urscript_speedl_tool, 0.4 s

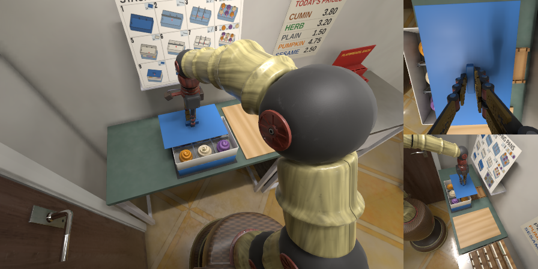R -42 585 480, -1 100 1, -28 -1 96, 15. Base. Camera 770, 0 82 57, 100 0 0

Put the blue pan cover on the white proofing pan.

speedl(in_tool([-0.054, -0.018, 0.001, 0.00, 0.00, 0.00]), a=5)
rq_move(255)
set_base([0.000, 0.000, 0.000])
